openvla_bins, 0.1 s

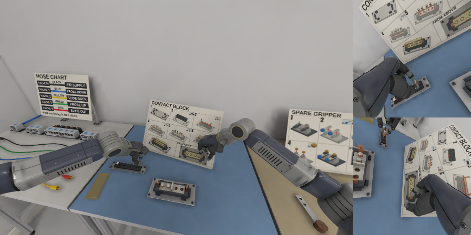R 134 182 622, 0 86 52, -73 -36 59, 8, tips 15 30 125, 15 63 126, 7 44 74, -10 40 66, -21 39 59. L -179 206 631, 0 85 52, -18 52 -84, 2, tips 15 -33 124, 16 -55 126, 7 -44 66, -10 -40 59, -21 -40 53. Base. Camera 580, 0 -86 -52

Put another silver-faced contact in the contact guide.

128 128 128 128 128 128 21 128 128 128 128 128 128 128 128 128 128 128 128 128 128 128 149 129 121 128 128 128 2 128 128 128 128 128 128 128 128 128 128 128 128 128 128 128 128 128 128
